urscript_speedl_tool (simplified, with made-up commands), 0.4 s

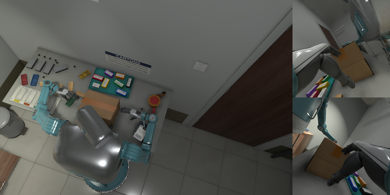R -25 1605 555, -65 75 12, -66 -64 39, 96, tips 15 -12 123, 22 106 124, 4 106 125. L -453 1620 676, 62 70 -34, -73 68 8, 96, tips 15 12 123, 21 -106 124, 5 -106 125. Base. Camera 1758, 7 91 40, 100 -8 0

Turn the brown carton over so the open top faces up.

right: speedl(in_tool([0.012, -0.020, 0.024, -0.10, 0.14, -0.07]), a=5)
right: rq_move(0)
right: set_thumb([0.000, 0.000, 0.000])
right: set_index([0.000, 0.000, 0.000])
right: set_middle([0.000, 0.000, 0.000])
left: speedl(in_tool([0.000, 0.000, 0.000, 0.00, 0.00, 0.00]), a=5)
left: rq_move(0)
left: set_thumb([0.000, 0.000, 0.000])
left: set_index([0.000, 0.000, 0.000])
left: set_middle([0.000, 0.000, 0.000])
set_base([0.000, 0.000, 0.000])
